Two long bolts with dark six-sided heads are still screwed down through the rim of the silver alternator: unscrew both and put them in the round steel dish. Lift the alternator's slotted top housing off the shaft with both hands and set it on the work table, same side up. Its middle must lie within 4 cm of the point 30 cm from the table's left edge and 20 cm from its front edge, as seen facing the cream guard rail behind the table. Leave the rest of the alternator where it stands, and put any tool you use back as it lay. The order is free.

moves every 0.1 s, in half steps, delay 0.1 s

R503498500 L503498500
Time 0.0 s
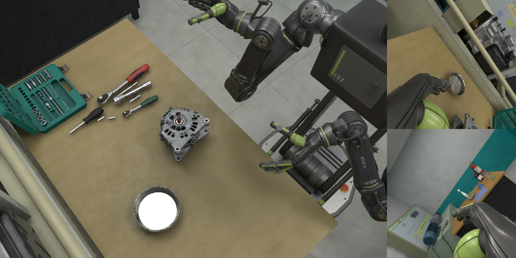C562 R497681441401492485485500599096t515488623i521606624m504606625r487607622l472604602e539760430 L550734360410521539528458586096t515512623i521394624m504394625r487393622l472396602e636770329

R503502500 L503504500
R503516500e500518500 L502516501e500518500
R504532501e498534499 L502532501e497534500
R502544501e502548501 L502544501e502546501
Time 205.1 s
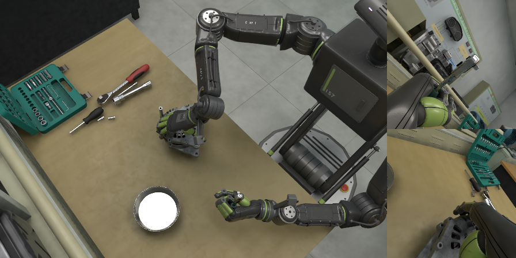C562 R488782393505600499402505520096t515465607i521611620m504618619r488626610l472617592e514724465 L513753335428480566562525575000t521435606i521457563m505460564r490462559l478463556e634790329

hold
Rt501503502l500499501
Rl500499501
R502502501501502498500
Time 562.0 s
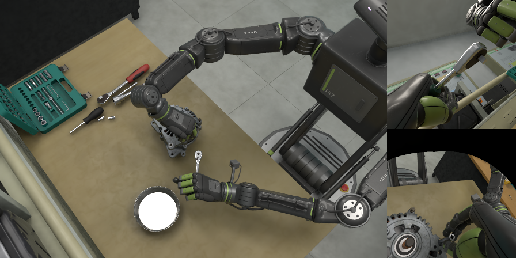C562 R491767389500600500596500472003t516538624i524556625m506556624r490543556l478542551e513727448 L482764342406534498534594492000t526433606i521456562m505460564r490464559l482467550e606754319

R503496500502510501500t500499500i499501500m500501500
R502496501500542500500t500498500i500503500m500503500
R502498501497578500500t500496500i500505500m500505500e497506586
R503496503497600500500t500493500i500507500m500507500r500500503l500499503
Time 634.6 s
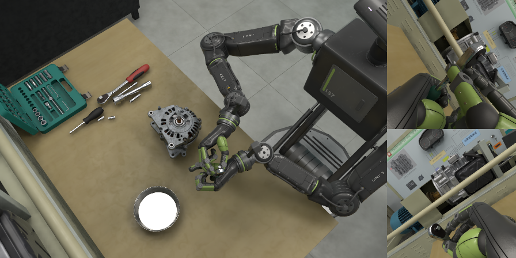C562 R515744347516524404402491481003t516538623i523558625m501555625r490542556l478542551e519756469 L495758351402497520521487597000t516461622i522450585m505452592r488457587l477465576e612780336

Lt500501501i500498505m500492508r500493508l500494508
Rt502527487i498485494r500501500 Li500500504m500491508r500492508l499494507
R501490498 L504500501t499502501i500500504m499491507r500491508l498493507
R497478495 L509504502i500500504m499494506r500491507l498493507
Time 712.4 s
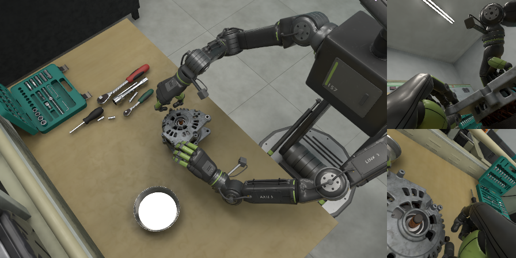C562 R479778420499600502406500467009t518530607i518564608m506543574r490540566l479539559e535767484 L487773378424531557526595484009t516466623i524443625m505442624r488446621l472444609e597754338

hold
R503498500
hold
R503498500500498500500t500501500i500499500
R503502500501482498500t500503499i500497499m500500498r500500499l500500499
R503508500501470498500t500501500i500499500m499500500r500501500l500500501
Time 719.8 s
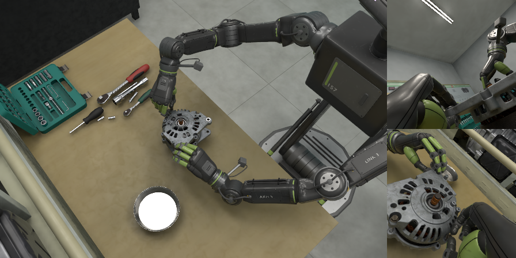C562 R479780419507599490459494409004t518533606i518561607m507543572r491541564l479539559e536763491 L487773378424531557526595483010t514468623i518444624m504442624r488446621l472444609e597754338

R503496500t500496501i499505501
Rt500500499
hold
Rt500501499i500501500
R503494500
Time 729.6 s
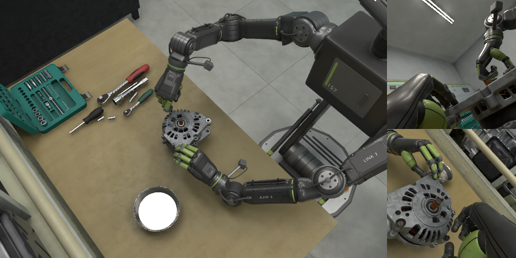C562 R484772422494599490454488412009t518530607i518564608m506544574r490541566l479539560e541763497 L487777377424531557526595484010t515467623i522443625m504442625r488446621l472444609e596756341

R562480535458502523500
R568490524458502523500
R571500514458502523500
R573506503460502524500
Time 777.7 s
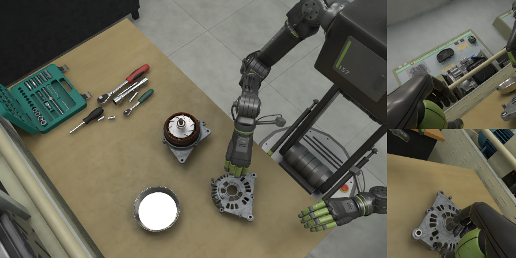C562 R537780366500600500480500402033t516523625i521570625m504571625r488571622l473573609e555767453 L578770318421557480556582514030t515475624i520431625m504431625r488430621l473428610e701740316

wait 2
R499500504 L497498503
R498500506 L496500505
L499500504
hold
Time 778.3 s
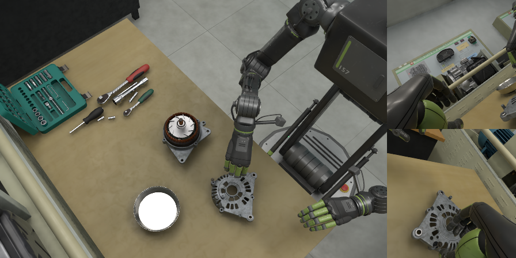C562 R537780366500600500480500402033t516523625i521570625m504571625r488571622l473573609e555767454 L578770319420557480555582514030t515475624i520431625m504431625r488430621l473428610e701741316

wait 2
Rt499497500i500504501m500501501r500500499
Rt499487501i501515502m500510502r500491495l501495499
Rt499475501i502527501m501522502r501476479l504478490
Rt500472499i502528498m502530500r502471459l506467472
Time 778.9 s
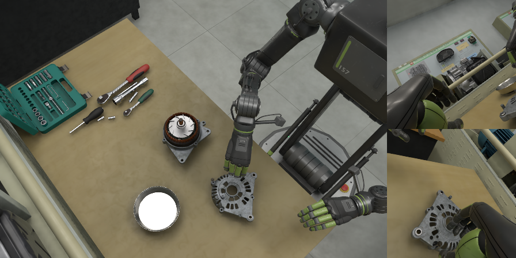C562 R537780366500600500480500402049t515515626i521581627m504577627r488565618l474569608e555767454 L578770319420557480555582514030t515475624i520431625m504431625r488430621l473428610e701740316

Rt501478497i502518497m502525498r502482454l505473458
Ri501509497r501494472l502489464
Rr500499490l500499482
Rr500500498l500501493
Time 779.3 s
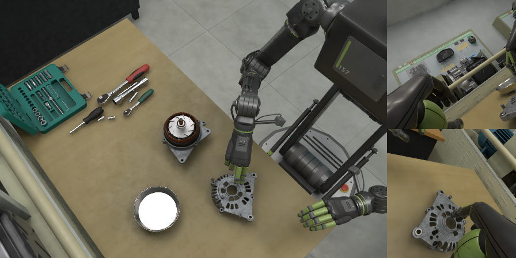C562 R537780366500600500480500402096t515489623i523604625m506605625r490540571l479538564e555767454 L578770319420557480555582514030t515475624i520431625m504431625r488430621l473428610e701740316

Rt500504501i500497500m500495500r500501495l500501497
R500502503t500516501i500490500m500488500r500501496
R500504503m500488500
R500506503t500512500i501494499m500488500
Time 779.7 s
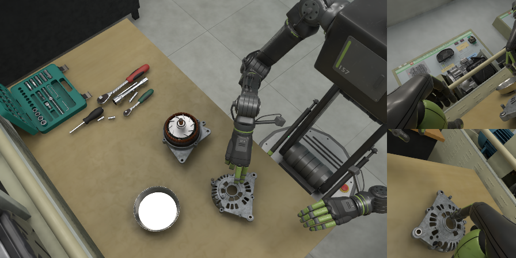C562 R537781366500600500480500402083t516498625i523595627m506597625r490540567l479539560e555767454 L578770319420557480555582514030t515475624i520431625m504431625r488430621l473428610e701740316

R499506502t499511500i501492499m500488500
R499508502t499514500i500489500m500488500
R500508503t500513500i500489500m500488500
R502508501t500510500i500488500m500488500
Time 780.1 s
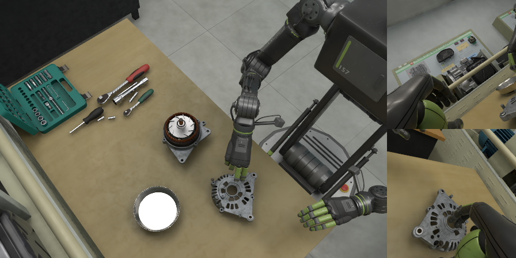C562 R537782366500600500480500402054t515514625i524584626m506583625r490540567l479539560e556767455 L578770319420557480555582514030t515475624i520431625m504431625r488430621l473428610e701740316

R502508501t500509500i500488500m500488500
R500508503t500509500i500488500m500490500
R500508503t500502499i500498499m500498499r500500499l500500499
R500508503t500501500i500496500m500497500
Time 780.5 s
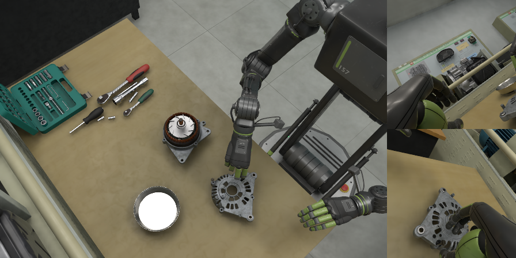C562 R537784366500600500480500402029t515525625i524569626m506569625r490540567l479539560e556768456 L578770319420557480555582514030t515475624i520431625m504431625r488430621l473428610e701740316

R500506503t500501500
R499504502t501507499i499495500m500496500r500500498l501500499
R500502500t500501500i500499500m500499500r500500501l501500501
Rt500501500r500500501
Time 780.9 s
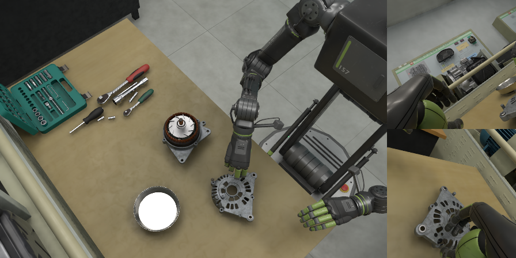C562 R537786366500600500480500402023t515528624i523566625m506566625r490540565l479539559e557768456 L578770319420557480555582514030t515475624i520431625m504431625r488430621l473428610e701740316

Rl500500501
R500498503
hold
R500500503
R497506503
R495512506502500501500
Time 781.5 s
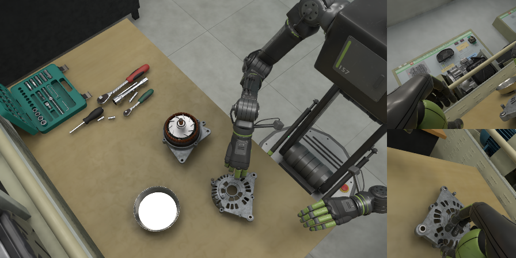C562 R537786366500600500480500402024t515528624i524567626m506566625r490540566l479539560e557768456 L578770319420557480555582514030t515475624i520431625m504431625r488430621l473428610e701740316

R495514506i500499500
R497514503
R500512503
R500508503
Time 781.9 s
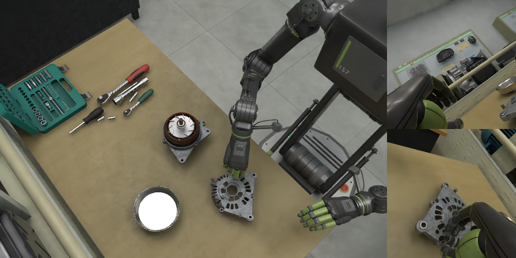C562 R536789367500600501480501402024t515528624i524566626m506566625r490540566l479539560e558768457 L578770319420557480555582514030t515475624i520431625m504431625r488430621l473428610e701740316

hold
hold
hold
Rt500504500i500494500m500495500
hold
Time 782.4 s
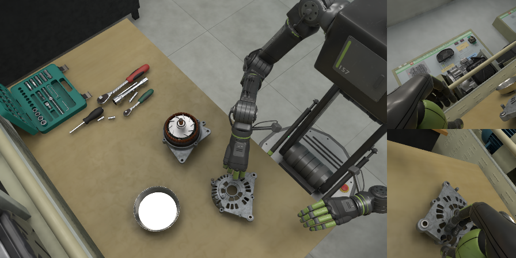C562 R536790367500600501480501402022t515528624i524565626m506565625r490540566l479539560e558768458 L578770319420557480555582514030t515475624i520431625m504431625r488430621l473428610e701740316

Rt500504500i500494500m500495500
Rt500504500i500494500m500495500
Rt500504500i500494500m501495500
Rt500504500i500494500m501495500
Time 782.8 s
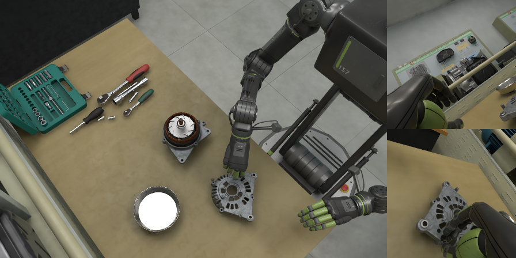C562 R536790367500600501480500402009t515534624i524557626m506558625r490540566l479539560e558768458 L578770319420557480555582514030t515475624i520431625m504431625r488430621l473428610e701740316

Rt500504500i500494499m500495500
Rt500504500i500499499m500495500
Rt500501499i499497499m500499499
R500500503t500505498i498496499m500498498r500500499l500500499
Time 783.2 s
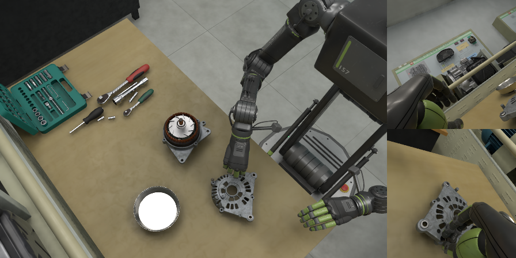C562 R536790367500600500480500402003t515536625i524554626m507555626r490540566l479539560e558768458 L578770319420557480555582514030t515475624i520431625m504431625r488430621l473428610e701740316

Rt501508497i498494498m499497498r500500497l501500497
hold
Rr500500497l501500497
Ri499496499r500500497l500500497
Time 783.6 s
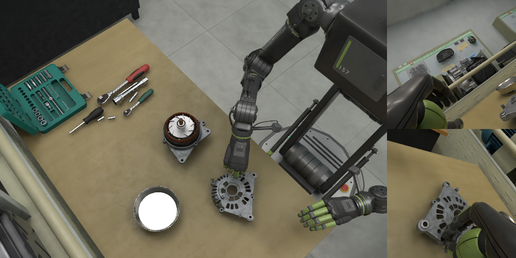C562 R536790367500600500480500402000t515538623i523552625m506554625r490540563l479539557e558768458 L578770319420557480555582514030t515475624i520431625m504431625r488430621l473428610e701740316

Rt501508498i499495499m500496499r500500497
Rt501509497i499495498m500496498r500500497l500501498
Rr500500497l501501498
R499498502t501509497i499494498m500495498l500501498
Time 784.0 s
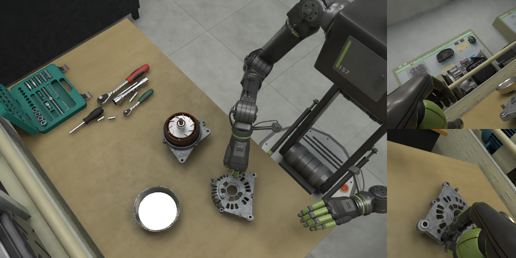C562 R536790367500600500480500402000t515538623i523550625m506553624r490540560l479540554e558768458 L578770319420557480555582514030t515475624i520431625m504431625r488430621l473428610e701740316

R499494502r500501497l500501498
R502488501
R502480501t500504499i499499500m500497499l500501499
R502476501i499498499r500501499
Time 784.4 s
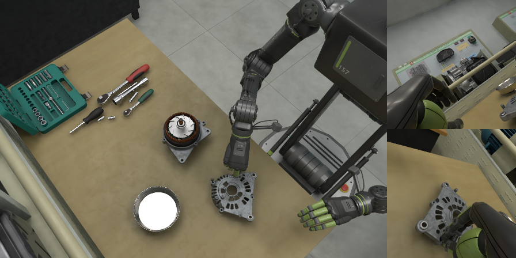C562 R536788367500600501480501402000t515540623i524549625m506553625r490541557l478541551e557768457 L578770319420557480555582514030t515475624i520431625m504431625r488430621l473428610e701740316

R499476502t500505499r499502499
R499480502
hold
R502494501
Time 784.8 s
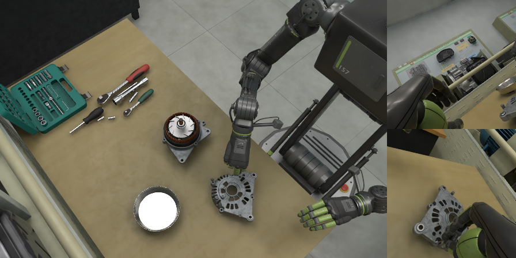C562 R536784367500600501480500402000t515540623i524549625m506553625r490543556l478542551e556767456 L578770319420557480555582514030t515475624i520431625m504431625r488430621l473428610e701740316

Ri499497499
hold
R500502503
R500510503
R500516503
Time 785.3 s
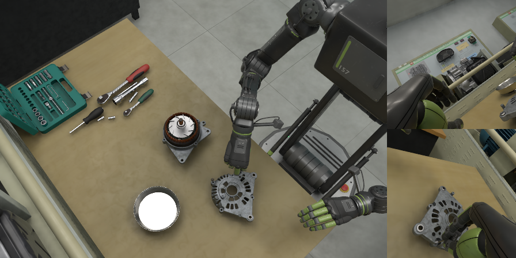C562 R536785367500600501480500402000t515540623i524549625m506553625r490543556l478542551e556768456 L578770319420557480555582514030t515475624i520431625m504431625r488430621l473428610e701740316

R499516502
R499514502
R500510503
hold
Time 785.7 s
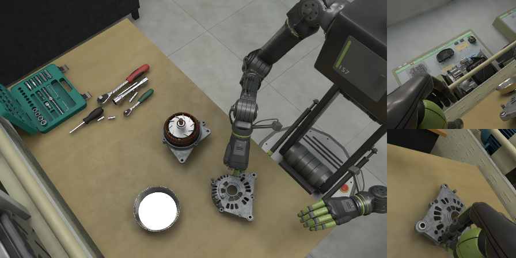C562 R536788367500600501480501402000t515540624i523549625m506553625r490543556l478542551e557768457 L578770319420557480555582514030t515475624i520431625m504431625r488430621l473428610e701740316

hold
hold
Ri499498499m500497498r500500501
R500500503t500498500i501505501m500503499r500499502l501499503
Rt500491501i501509501m500509500r500498506
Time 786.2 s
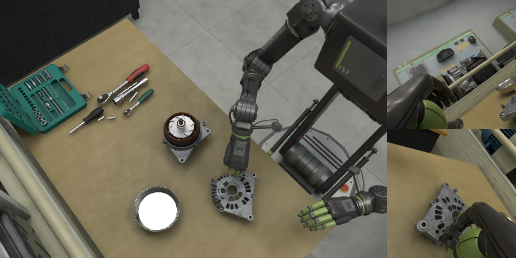C562 R536789367500600501480500402000t515540623i524550625m506554625r490542557l478541552e557768457 L578770319420557480555582514030t515475624i520431625m504431625r488430621l473428610e701740316

Rt500488501i501514501m500511500r500498508l501498507
Ri500515501m500509500
Ri500513499m501507500r500500504l500499504
Ri499505499m500502500l500500502
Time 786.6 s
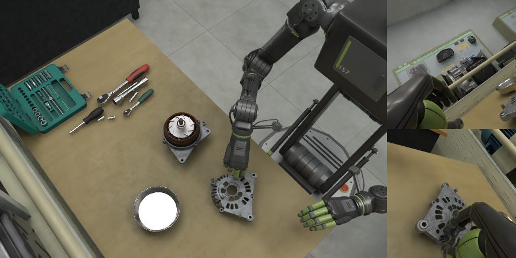C562 R536789367500600501480500402022t515529624i524566626m506566625r490540565l479539559e557768458 L578770319420557480555582514030t515475624i520431625m504431625r488430621l473428610e701740316

Ri499500500m500499500
Ri500498501
hold
R500500503494494501500
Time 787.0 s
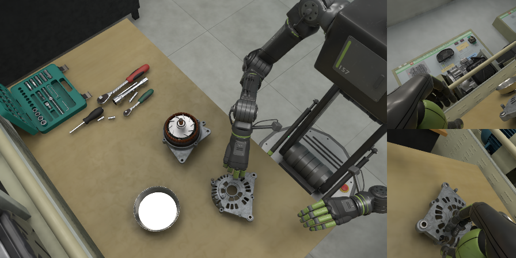C562 R536789367500600501480501402023t515528624i524566626m506565625r490540566l479539560e557768458 L578770319420557480555582514030t515475624i520431625m504431625r488430621l473428610e701740316

R499502504484484500500
R499502507474476500500
R498504509472472500500
R498506509472472500500
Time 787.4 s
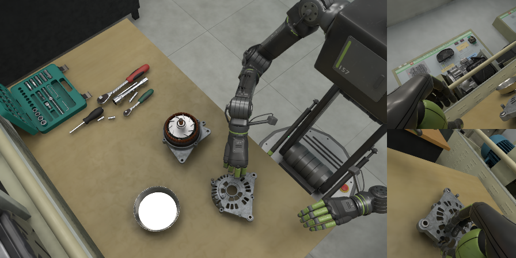C562 R536790367501599485496485401022t515528624i524566626m506565625r490540566l479539560e557767466 L578770319420557480555582514030t515475624i520431625m504431625r488430621l473428610e701740316

R498506506472472500500
R499504504476478501500
R499504504
R500504503
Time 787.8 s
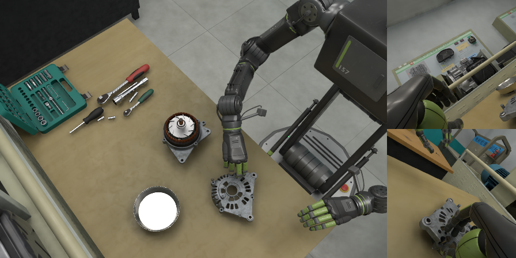C562 R536791367504595470511470405022t515528624i524566626m506565625r490540566l479539560e557766472 L578770319420557480556582514030t515475624i520431625m504431625r488430621l473428610e701740316

hold
hold
hold
Rt500505500i500494500m500496500
R499498502
